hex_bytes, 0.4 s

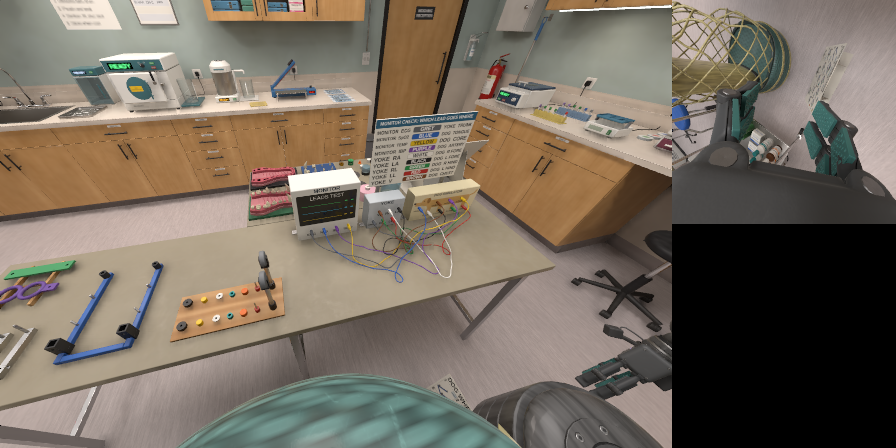R 646 669 150, -48 86 -17, 82 50 28, 70. Base. Head -16 42. Camera 1515, 0 67 74, 100 0 0

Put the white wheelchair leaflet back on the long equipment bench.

7E0AD3CBC80180480E5F6800800800800800
